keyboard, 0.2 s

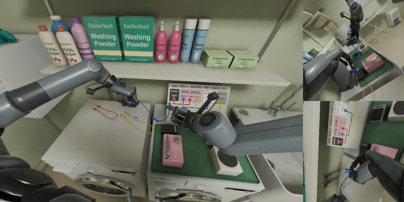R 80 357 353, -73 13 67, 43 85 31, 0, tips 19 41 122, 25 63 123, 6 44 75, -13 40 67. L -95 386 400, 19 98 -2, -98 19 10, 1, tips 17 -33 107, 25 -55 108, 6 -45 64, -14 -43 56. Base. Camera 704, 0 66 75, 100 0 0

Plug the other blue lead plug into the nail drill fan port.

R> r3 w12 k4 e11 j13 L> x1
